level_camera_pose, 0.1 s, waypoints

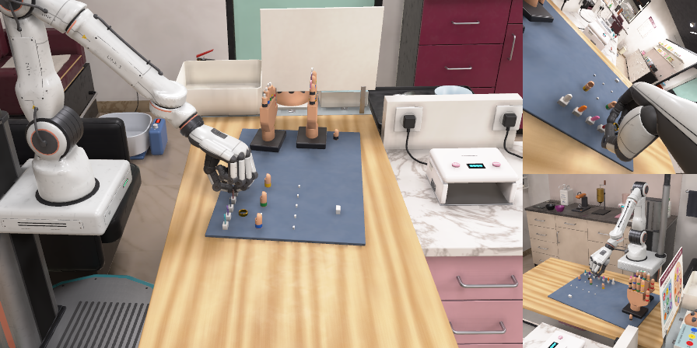R -89 785 1256, 7 97 -23, 98 -11 -19, 0, tips 24 56 154, 26 75 156, 9 62 103, -14 57 92, -30 56 83. Base. Camera 823, -1 50 87, 100 2 0
R478696564507597477598489481000t500500500i500500500m500500500r500500500l500500500 B500500500

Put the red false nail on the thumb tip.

R478694564507597478597488481001t502510495i502491495m500500493r500500495l501501495 B499500500
